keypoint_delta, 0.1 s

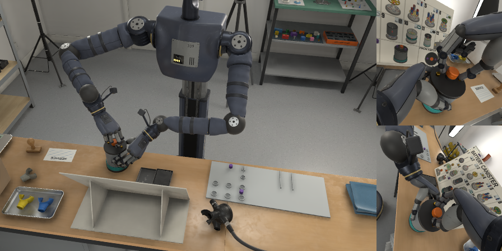R -276 969 996, 0 100 -1, 73 -1 -68, 32, tips 15 23 124, 24 70 126, 7 71 125, -10 41 64, -22 40 58. L -269 1037 994, -83 54 9, 10 -1 100, 87, tips 15 4 125, 22 -101 126, 5 -95 125, -12 -95 121, -28 -96 107. Base. Camera 1112, 2 66 75, 100 -3 0

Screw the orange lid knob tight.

R499501500504500497497500504t500502500i500498500m500498500r500500501l501500501 L502501500498502484501501514t498461499i499517503m500511499r500500500l500500500 B500500500
